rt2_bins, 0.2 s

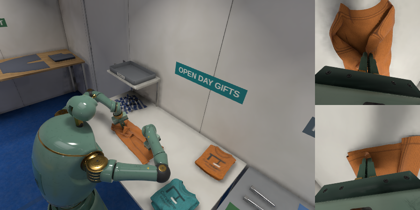R 554 -182 27, 26 -1 -97, -96 -6 -26, 3. L 499 132 46, 26 -4 -96, 93 -26 26, 4. Base. Camera -35 -826 997, 56 61 -56, 76 -65 5

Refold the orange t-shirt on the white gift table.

0 127 128 127 128 120 127 255 127 128 126 127 122 129 242 128 128 128
